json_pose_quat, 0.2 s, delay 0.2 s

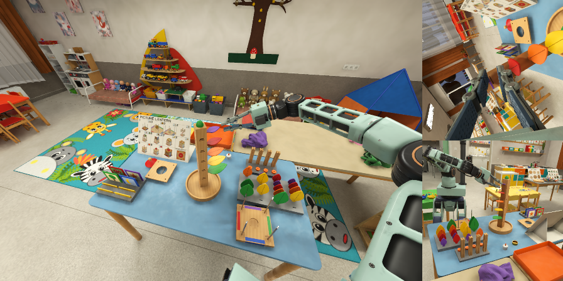R 489 400 430, -35 84 -43, 6 -43 -90, 20. Base. Camera -8 180 793, 65 40 -64, 52 -85 0
{"arm": {"position": [0.489, 0.400, 0.430], "rotation": [0.519, -0.835, -0.121, 0.134], "gripper": 0.020}, "base": [0.000, 0.000, 0.000]}

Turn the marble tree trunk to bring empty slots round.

{"arm": {"position": [0.499, 0.410, 0.420], "rotation": [0.419, -0.900, -0.022, 0.118]}}
